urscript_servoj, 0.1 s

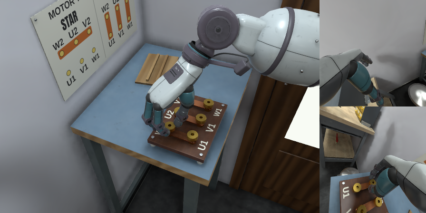R joints 34 35 -18 89 61 -72 -36, 699 -289 64, 0 1 -100, 65 76 0, 17, tips 21 39 153, 34 76 154, 9 78 154. L joints 61 19 -27 91 23 -95 26, 825 151 330, 0 0 -100, -100 0 0, 119, tips 21 13 152, 30 -130 154, 6 -130 154. Torso joints 555. Base. Camera 518 105 570, 33 -62 -71, -90 -43 -4
servoj([0.5980, 0.6064, -0.3063, 1.5502, 1.0656, -1.2594, -0.6321]) # right
rq_move(218) # right
set_thumb([0.021, 0.039, 0.153]) # right
set_index([0.034, 0.076, 0.154]) # right
set_middle([0.009, 0.078, 0.154]) # right
servoj([1.0621, 0.3324, -0.4666, 1.5948, 0.4028, -1.6623, 0.4502]) # left
rq_move(0) # left
set_thumb([0.021, 0.013, 0.152]) # left
set_index([0.030, -0.130, 0.154]) # left
set_middle([0.006, -0.130, 0.154]) # left
set_torso([0.555])
set_base([0.000, 0.000, 0.0000])

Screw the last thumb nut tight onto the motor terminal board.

servoj([0.5507, 0.5984, -0.2778, 1.6094, 0.9606, -1.2050, -0.4636]) # right
rq_move(217) # right
set_thumb([0.021, 0.038, 0.153]) # right
set_index([0.034, 0.077, 0.154]) # right
set_middle([0.008, 0.078, 0.154]) # right
servoj([1.0635, 0.3319, -0.4672, 1.5946, 0.4019, -1.6628, 0.4503]) # left
set_base([0.000, 0.000, 0.0001])
